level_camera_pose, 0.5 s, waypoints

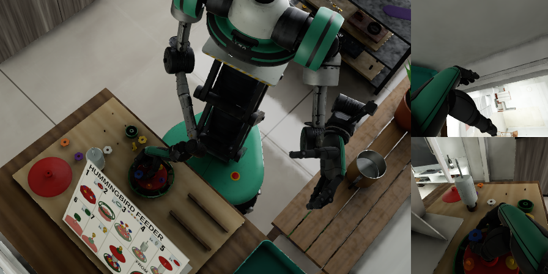R -69 1555 619, -50 67 -55, -74 -1 67, 14, tips 15 26 124, 16 66 126, 6 44 68, -10 40 60, -21 40 55. L 313 955 378, -87 -10 -48, -43 -31 85, 96, tips 15 12 123, 21 -106 124, 4 -106 125, -13 -107 122, -28 -104 102. Base. Camera 1628, 9 89 44, 100 -10 0
R483889405450567445426499567014t500500500i500500500m500500500r500500500l500500500 L578739345413490452457469585096t500500500i500500500m500500500r500500500l500500500 B500500500

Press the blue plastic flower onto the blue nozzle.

R483886405450567445426499567000t502518495i502483495m500500496r500501497l500501497
